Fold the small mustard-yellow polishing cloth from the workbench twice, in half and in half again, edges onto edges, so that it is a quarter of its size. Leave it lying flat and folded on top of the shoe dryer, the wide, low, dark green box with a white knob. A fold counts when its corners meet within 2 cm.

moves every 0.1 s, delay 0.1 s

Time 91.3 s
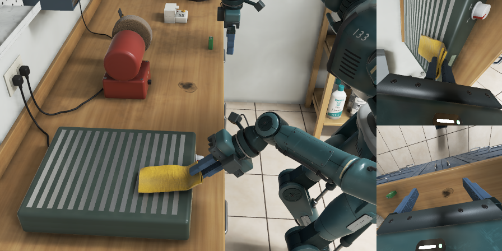C539 R534666563499600500494500400110e582622620 L504684429423564498564577501009e595638373

hold
hold
hold
L498497500500500492500
L495494499500500485500
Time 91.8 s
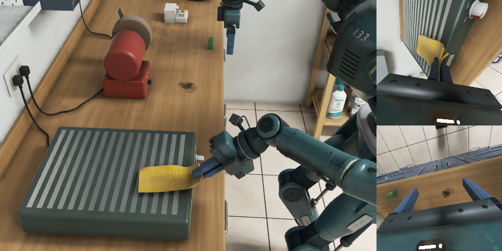C539 R534666563499600500494500400110e582622620 L505684429423564498564577501005e595639373

L494493500500500482500
L495493500500500482500
L496493500500500481500
L496493500501500481500
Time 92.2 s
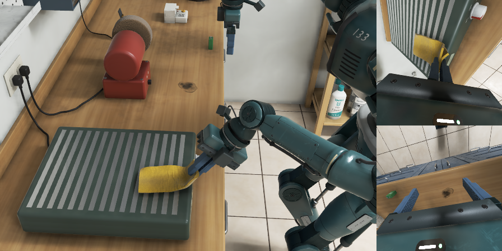C539 R534666563499600500494500400110e582622620 L503682429441581498580559501005e588637376

L496493501501500481500
L495493500500500482500
L495493500500499482500
L494494500500499481500e474491519
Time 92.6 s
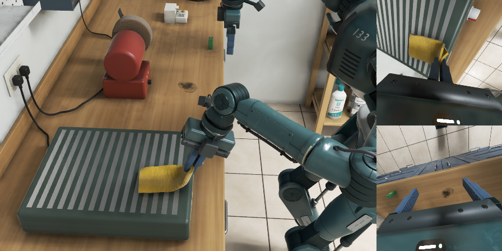C539 R534666563499600500494500400110e582622620 L500678429468595499595532502005e575634384

L491495500500500482500
L487497500500500482500
L485499499500500482500
L483499499500500482500
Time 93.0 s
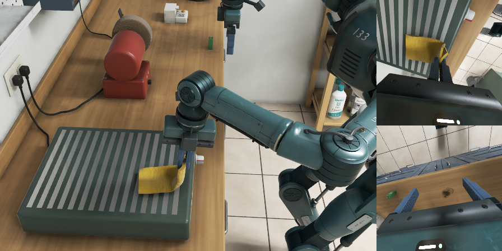C539 R534666563499600500494500400110e582622620 L496676429495600500600505502005e563631395

L484500499500500483500
L485500500500500484500
L490500499500499489500
hold
